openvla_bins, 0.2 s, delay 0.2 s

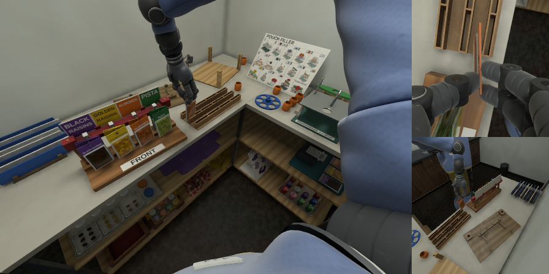R -83 -173 749, 14 55 82, 78 45 -44, 0, tips 0 -11 176, 15 9 178, -15 10 178. Base. Camera 634, 0 -68 -74

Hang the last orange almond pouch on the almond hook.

106 153 107 128 126 126 0 128 128 128 128 128 128 128 128 128 128 128 128
